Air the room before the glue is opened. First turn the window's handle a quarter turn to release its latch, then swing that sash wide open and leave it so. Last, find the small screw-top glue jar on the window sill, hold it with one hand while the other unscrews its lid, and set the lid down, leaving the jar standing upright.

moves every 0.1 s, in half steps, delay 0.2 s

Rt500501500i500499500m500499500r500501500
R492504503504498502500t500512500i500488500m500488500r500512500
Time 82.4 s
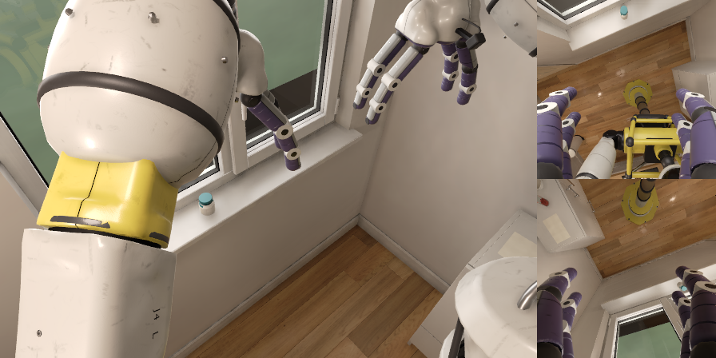C547 R579616423500600500405500469202t529383735i529616735m471616735r471384735e644590343 L478605358500600501595500531202t529617735i529383734m471383734r471617734e466580256

R476510508509496506500e526496498
R461518514517496510500t500510499i500489499m500489499r500511499e546496501
R450526520522494513500t500506499i500490499m500490499r500510499e561498502
R440532523528492517500t500505500i500489500m500489500r500511500e574502509
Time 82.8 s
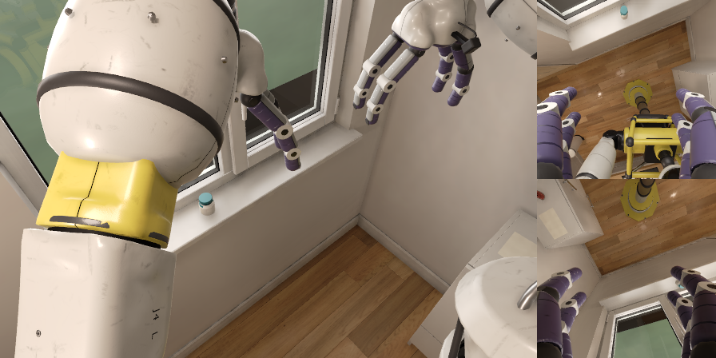C547 R574618425497600506406499467182t529396735i529603735m471603735r471397735e648589343 L478605358500600501595500531202t529617735i529383734m471383734r471617734e466580256

R432532523530490520500t500506500i500488500m500488500r500512500e583510520
R428534527534488522500t500508500i500488500m500488500r500512500e585520534
R429534528532488523500t500508500i500488500m500488500r500512500e582530546
R429534528532488523500t500508500i500488500m500488500r500512500e574534552
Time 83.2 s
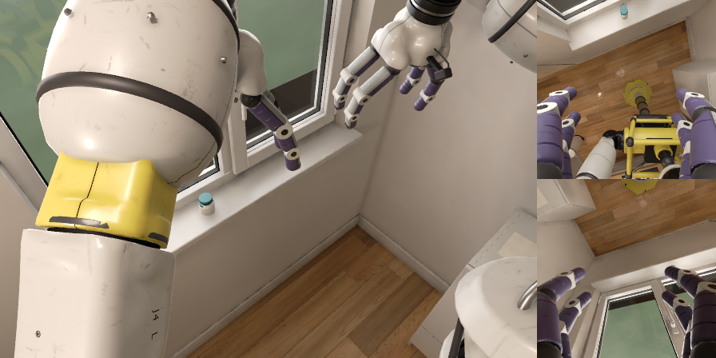C547 R560625431486595527408498461158t529405734i529589734m471589734r471411734e661591348 L478605358500600501595500531202t529617735i529383734m471383734r471617734e466580256

R426536531532488523500t500508500i500488500m500488500r500512500e562526536
R424538529531488524500t500509500i500488500m500488500r500512500
R424538529531488524500t500510500i500488500m500488500r500512500
R424540532532488523500t500510500i500488500m500488500r500512500
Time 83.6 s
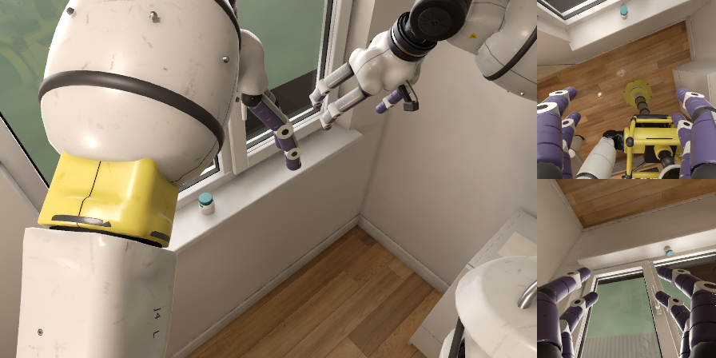C547 R543632439472584546412496454132t529415734i529574734m471574734r471426734e670596354 L478605358500600501595500531202t529617735i529383734m471383734r471617734e466580256

R425540536531488522500t500510500i500488500m500488500r500512500
R422542539531488522500t500510500i500488500m500488500r500512500
R420544540533488520500t500511500i500488500m500488500r500512500
R420546543533488520500t500512500i500488500m500488500r500512500e490514523
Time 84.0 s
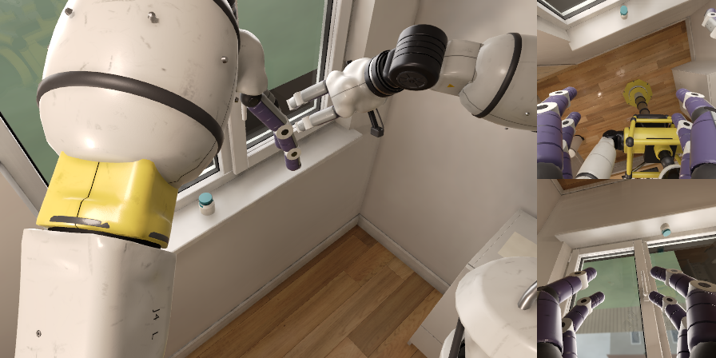C547 R526640447458567561416496446104t529429734i529559734m471559734r471441734e671597356 L478605358500600501595500531202t529617735i529383734m471383734r471617734e466580256

R420546543530488520500t500512500i500488500m500488500r500512500e482524536
R422548546526488518500t500512500i500488500m500488500r500512500e477536552
R423546548525488516500t500512500i500495500m500495500r500505500e476560578
R429540546522490513500t500512500i500495500m500495500r500505500e479580596
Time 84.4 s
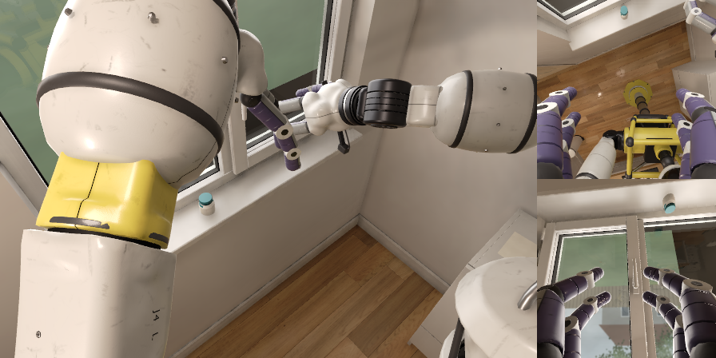C547 R509649457447548570420498440074t529444734i529544734m471544734r471456734e665601363 L478605358500600501595500531202t529617735i529383734m471383734r471617734e466580256

R441536544517494512500t500512500i500497500m500497500r500503500e482588596
R456524538512496509500t500501499i500495499m500495499r500505499e487584582
R470518530t500508498i500484496m500484496r500516496e491572564
R484510519504498505500t500503499i500496499m500496499r500504499e496548541
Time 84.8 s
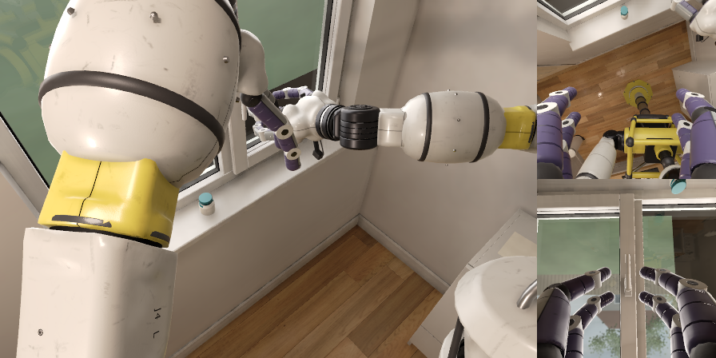C547 R495655466441537572423500436056t529458734i529539734m471539734r471461734e660617381 L478605358500600501595500531202t529617735i529383734m471383734r471617734e466580256

R492504509t500512498i500488497m500488497r500512497e501526522
Rt500499501i500505502m500505502r500495502
Rt500498501i500508502m500508502r500492502
R501502502t500496502
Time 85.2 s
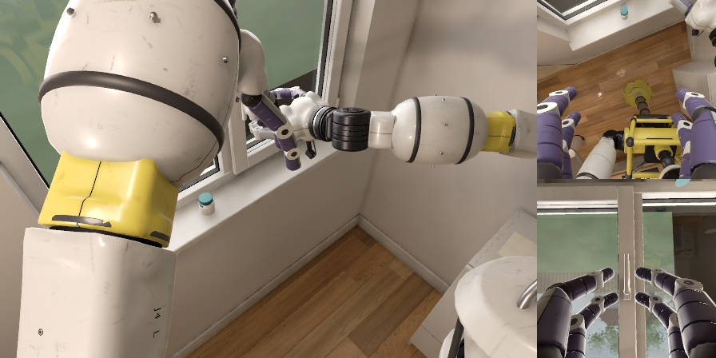C547 R493656469440535572423500436037t529465733i529528732m471528732r471472732e659623386 L478605358500600501595500531202t529617735i529383734m471383734r471617734e466580256

R501502502
hold
R501500502
R501502502
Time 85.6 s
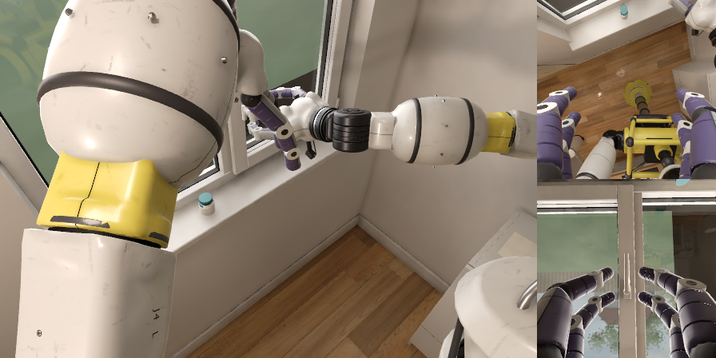C547 R493656469440534572423500436051t529461734i529538734m471538734r471462734e660624386 L478605358500600501595500531202t529617735i529383734m471383734r471617734e466580256

hold
hold
hold
R487506512t500505500i500496500m500496500r500504500e488522517
R476516528e475544534
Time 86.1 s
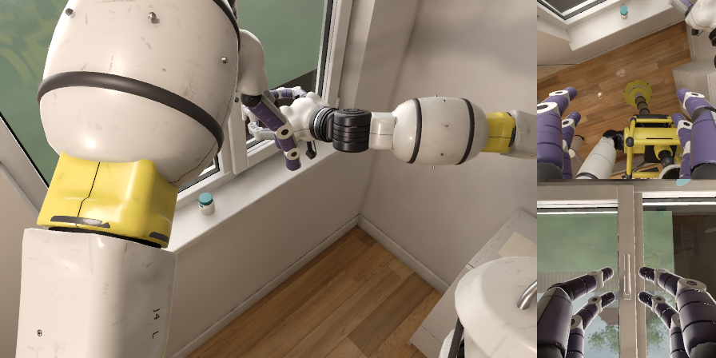C547 R493657469440534572423500436051t529461734i529538734m471538734r471462734e660624386 L478605358500600501595500531202t529617735i529383734m471383734r471617734e466580256

R462526543t500505500
R457528550i500497500m500497500r500503500
R454526549t500510497i500486496m500486496r500514496
R457526550t500505500i500496500m500496500r500504500e448528514
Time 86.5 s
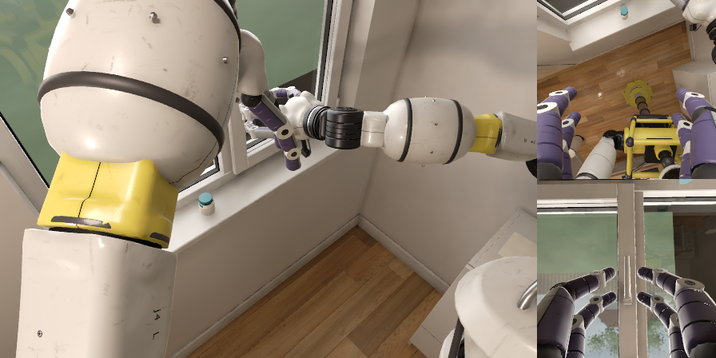C547 R488660476440536571423500436042t529467734i529534734m471534734r471466734e652632392 L478605359500600501595500531202t529617735i529383734m471383734r471617734e466580256

R462522543504502502500i500498501m500498501r500502501e456520508
R469518536t500502500i500497500m500497500r500503500e463520508
R480510523t500513496i500481494m500481494r500519494e476516505
R486508515t500503499i500497499m500497499r500503499e485510504
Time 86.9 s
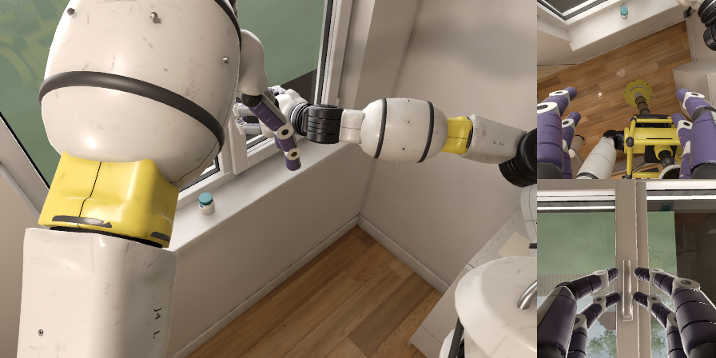C547 R479666486440535572423500436030t529472734i529528734m471528734r471472734e642637395 L478605358500600501595500531202t529617735i529383734m471383734r471617734e466580256

Rt500495502i500506503m500506503r500494503
Rt500491503i500511504
R501500502t500495501
Rt500504501i500496501m500496501r500504501
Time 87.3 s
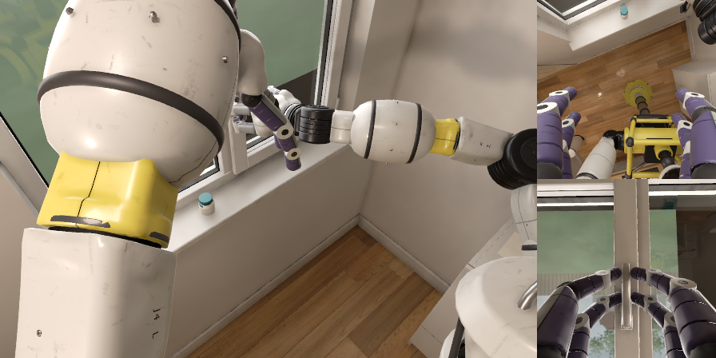C547 R476667489440534572423500436025t529474734i529525733m471524733r471476733e640638395 L478605358500600501595500531202t529617735i529383734m471383734r471617734e466579256

Rt500505500i500495500m500495500r500505500
R500500500t500505500i500495500m500494500r500506500
Rt500506500i500494500m500494500r500506500
Rm500495500r500505500
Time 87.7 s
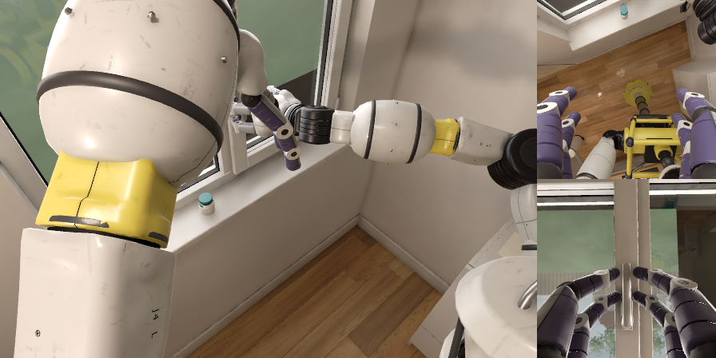C547 R477667489440534573423500436022t529476735i529524735m471523735r471477735e640638395 L478605358500600501595500531202t529617735i529383734m471383734r471617734e466580256

Rt500505500i500494500m500494500r500506500
Rt500501500i500499500m500494500r500506500
Rm500494500r500506500
Ri500500499m500494500r500506500
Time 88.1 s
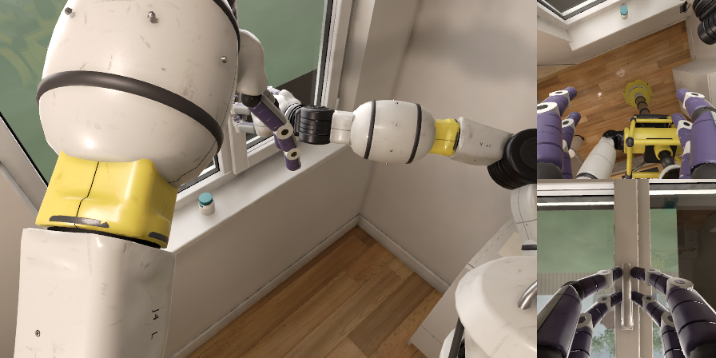C547 R477667489440534573423500436014t529481735i529520736m471516735r471484735e640638395 L478605358500600501595500531202t529617735i529383734m471383734r471617734e466580256

Rt500506498i500491497m500494497r500506497
Rt500515494i500478491m500483491r500517491
Rt500523489i500466484m500471484r500529484
Rt500525488i500464482m500469483r500531483
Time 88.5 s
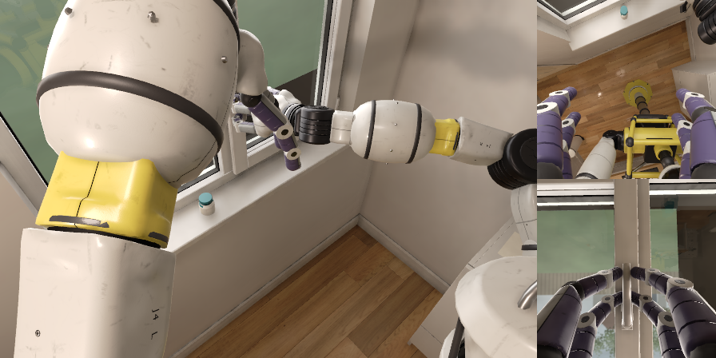C547 R476667489440534573423500436011t529482735i529519735m471510733r471490733e640638395 L478605358500600501595500531202t529617735i529383734m471383734r471617734e466580256

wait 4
R499498498
hold
hold
R508496504505500494500
R516496511512500483500
R526492521518500477500
R536490531522502473500
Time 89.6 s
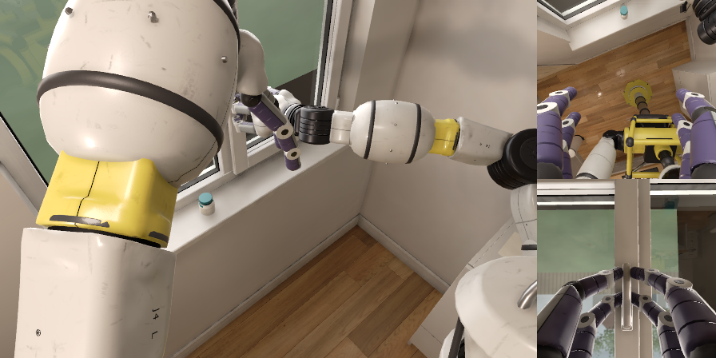C547 R477667489441534573423504436010t530484734i529519734m471510733r471490733e640637394 L478605358500600501595500531202t529617735i529383734m471383734r471617734e466580256

R544484539526502471500e497470480 L504500502
R549482546528504467500
R550474547529504466500t499512493i500452479
R550468547530504467500t500511494
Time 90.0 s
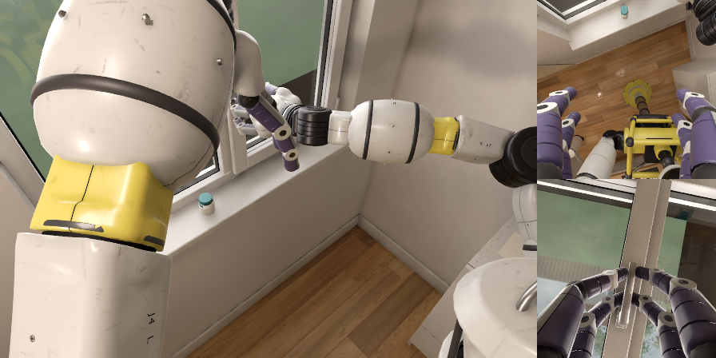C547 R480665491446533578428531437010t530494730i529530737m471510733r471491733e638632391 L477605358500600501595499531202t529617735i529383734m471383734r471617734e466580256

R549460546532506469500e492468476
R544456539532506469500e488466474
R538454534532506469500e488470474
R536452531531504472500r500527485e486472475
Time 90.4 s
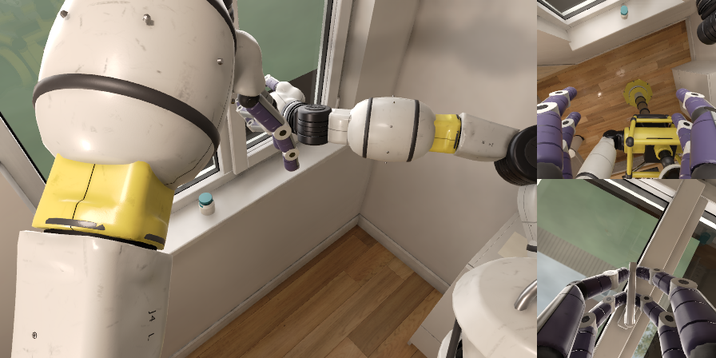C547 R485663495453530583437554444010t529495729i529530737m471513734r471494732e636627386 L477605358500600501595500531202t529617735i529383734m471383734r471617734e466580256

R533450528531504472500 L507500502
R531448524531504472500 L506498501
R528446521531504472500
R524444519531502472500e485474474
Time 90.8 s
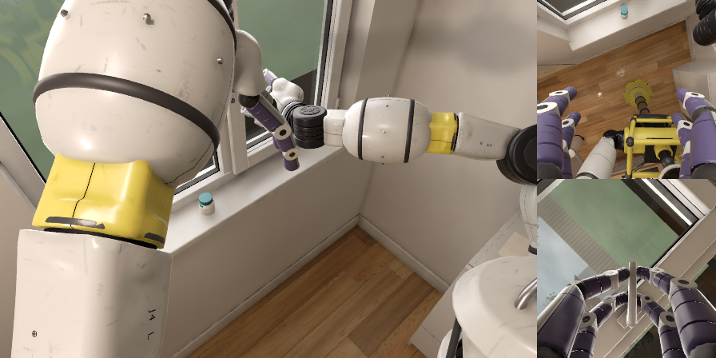C547 R488659498459524588452576457009t529495729i529530737m471513734r471494732e631622382 L477605359500600501595500531202t529617735i529383734m471383734r471617734e466580256

R522442516531502472500e490482480
R520440513531500472500e500496497
R516440511531500472500e500498497
R513438508532500473500e493488488
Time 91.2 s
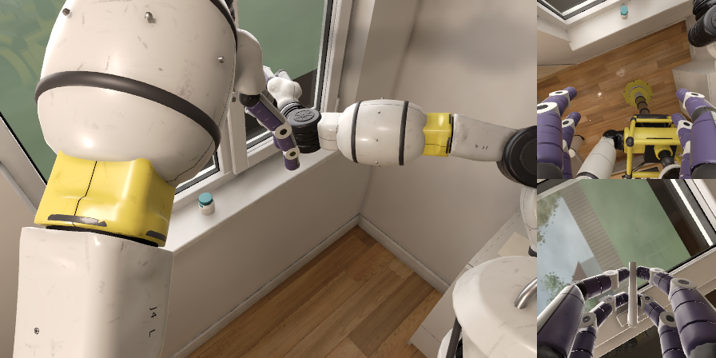C547 R489654500464517592471591472009t529496729i529531737m471514734r471495732e628620379 L477605359500600501595500531202t529617735i529383734m471383734r471617734e466580256

R509440506531500474500e490482480
R507442502529500476500e490480480
R506434501524498479500e494482482
R504438499521498484500e498486484
